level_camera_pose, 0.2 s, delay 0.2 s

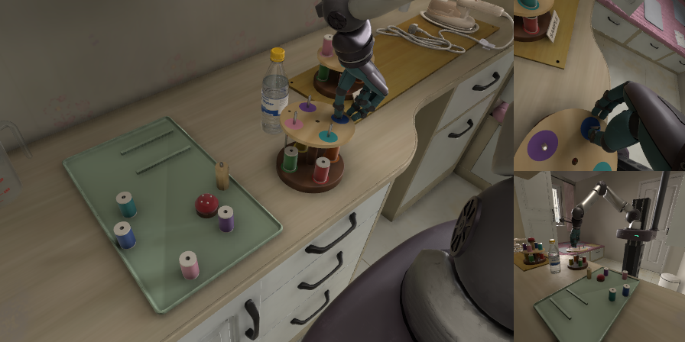R 194 466 622, -24 97 -9, 92 26 30, 22, tips 14 28 125, 23 64 125, 6 66 125, -10 42 57, -22 41 53. Base. Camera 613, 1 72 69, 100 -2 0
R549617405476597491592526530022t500500500i500500500m500500500r500500500l500500500 B500500500

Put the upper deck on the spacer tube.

R548617406478597494592523533006t500507498i500499500m500494498l501500500
